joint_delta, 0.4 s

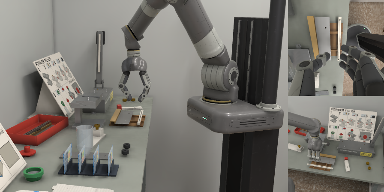R joints -26 35 -88 127 18 73 101, 313 -280 124, -5 4 -100, -90 43 6, 29, tips 0 -30 176, 30 23 178, 0 22 178, -30 23 178. Torso joints 691. Base. Camera 819 1273 493, -32 -92 -22, -94 33 2

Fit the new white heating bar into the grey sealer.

R564501548533538432450490t500509497i500496499m500496498r500496499 B500500500
